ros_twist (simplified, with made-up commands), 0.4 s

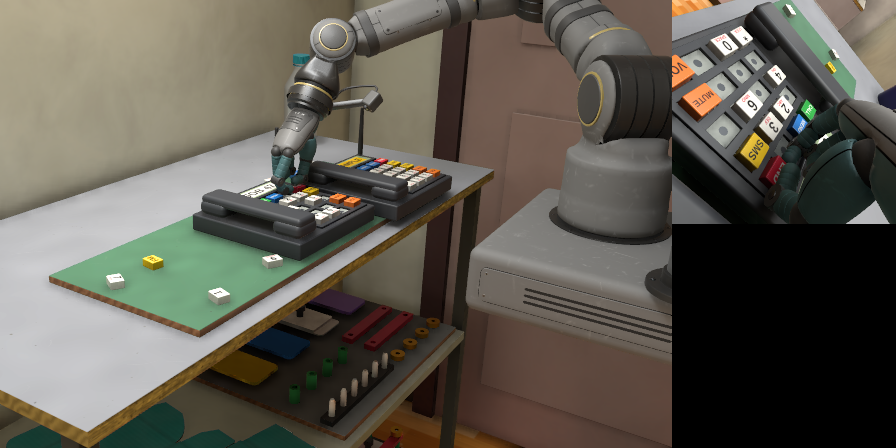R 453 138 741, 1 0 -100, 3 100 0, 0, tips 14 36 81, 15 51 89, 6 38 53. Base. Camera -121 992 1094, 47 -80 -36, -85 -52 4

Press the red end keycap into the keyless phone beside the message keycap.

twist: {linear: {x: 0.001, y: 0.000, z: 0.035}, angular: {x: 0.00, y: 0.00, z: 0.00}}
gripper: {position: 0.000}
thumb: {thumb_x: 0.000, thumb_y: 0.000, thumb_z: 0.000}
index: {index_x: 0.000, index_y: 0.000, index_z: 0.000}
middle: {middle_x: 0.000, middle_y: 0.000, middle_z: 0.000}
cmd_vel: {linear: {x: 0.000, y: 0.000}, angular: {z: 0.000}}
